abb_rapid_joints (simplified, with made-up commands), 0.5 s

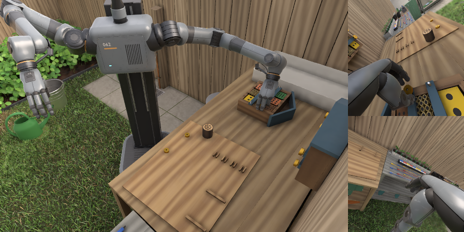R joints 51 126 -34 143 108 -46 28, 450 -260 354, 0 1 -100, 94 34 1, 96, tips 17 -13 122, 29 106 123, 6 107 125, -18 107 121. L joints -43 59 46 88 104 -76 -66, 249 665 100, -1 -1 -100, -89 47 0, 34, tips 17 -22 123, 26 -72 125, 6 -72 124, -13 -40 64. Torso joints 663. Base. Camera 1196 233 946, -73 -1 -68, 3 100 -5
T_ROB_R: MoveAbsJ [51.0,125.8,-33.9,143.3,108.3,-46.0,28.2], v10, fine, tool0;
T_ROB_R: g_MoveTo 96.0;
T_ROB_R: Set_thumb [16.8,-12.7,121.9];
T_ROB_R: Set_index [29.1,106.0,123.5];
T_ROB_R: Set_middle [5.6,107.0,124.6];
T_ROB_R: Set_ring [-18.0,106.8,121.1];
T_ROB_L: MoveAbsJ [-42.7,58.7,45.9,87.9,104.4,-76.4,-66.4], v10, fine, tool0;
T_ROB_L: g_MoveTo 33.8;
T_ROB_L: Set_thumb [16.9,-21.5,123.3];
T_ROB_L: Set_index [25.8,-72.1,124.7];
T_ROB_L: Set_middle [5.6,-71.5,124.3];
T_ROB_L: Set_ring [-13.2,-40.5,63.8];
Set_torso [663.0];
Set_base [0.0,0.0,0.0];

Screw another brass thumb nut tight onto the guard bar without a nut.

T_ROB_R: MoveAbsJ [50.9,125.7,-33.8,143.3,108.1,-45.9,28.3], v10, fine, tool0;
T_ROB_L: MoveAbsJ [-48.1,42.2,43.9,113.1,59.3,-56.5,5.7], v300, fine, tool0;
T_ROB_L: g_MoveTo 33.6;
T_ROB_L: Set_thumb [16.8,-21.1,123.2];
T_ROB_L: Set_index [25.5,-71.9,124.5];
T_ROB_L: Set_middle [5.6,-71.6,124.3];
T_ROB_L: Set_ring [-13.3,-40.2,65.7];
